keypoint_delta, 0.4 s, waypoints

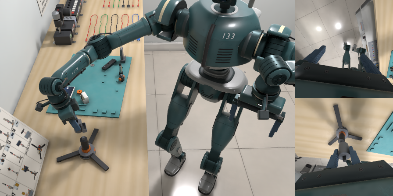R -277 844 687, 23 97 0, -33 7 94, 32. L 312 653 531, 0 100 0, -85 0 53, 110. Base. Camera 1025, 0 71 70, 100 0 0

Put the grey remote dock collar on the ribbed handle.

R511520478493503549514495489 L500500500500500500500500500 B500500500
